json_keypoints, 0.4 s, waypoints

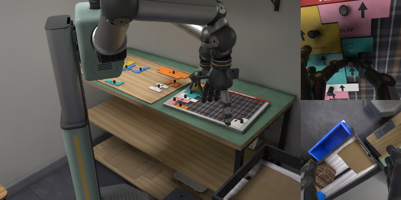R 383 -501 338, 0 0 -100, 0 100 0, 126, tips 0 -75 145, 23 74 147, 0 74 147, -23 74 147. L 584 174 45, -2 3 -100, 50 -87 -4, 7, tips 0 13 144, 23 -79 145, 0 -12 146, -23 -78 145. Base. Camera 13 -1349 873, 15 86 -48, 98 -20 -5
{"right": {"points": [382.9, -501.3, 458.5, 382.7, -574.1, 338.3, 382.7, -428.0, 338.7], "thumb": [0.0, -75.3, 145.1], "index": [23.0, 73.7, 146.7], "middle": [0.0, 73.7, 146.7], "ring": [-23.0, 73.7, 146.7]}, "left": {"points": [586.0, 169.9, 165.2, 590.9, 162.1, 44.8, 577.5, 185.5, 45.7], "thumb": [0.0, 13.2, 144.0], "index": [23.0, -79.0, 144.6], "middle": [0.0, -11.6, 146.0], "ring": [-23.0, -77.8, 145.4]}, "base": [0.0, 0.0, 0.000]}

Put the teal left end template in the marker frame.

{"right": {"points": [382.5, -500.6, 458.8, 382.4, -573.6, 338.7, 382.4, -427.5, 338.9], "index": [23.0, 73.6, 146.8], "middle": [0.0, 73.6, 146.8], "ring": [-23.0, 73.6, 146.8]}, "left": {"points": [585.1, 172.5, 160.0, 588.4, 167.7, 39.7, 578.4, 185.1, 40.4], "thumb": [0.0, -8.2, 133.3], "index": [23.0, -79.4, 144.5], "middle": [0.0, 19.8, 127.1], "ring": [-23.0, -77.7, 145.4]}, "base": [-0.1, 0.1, 0.000]}
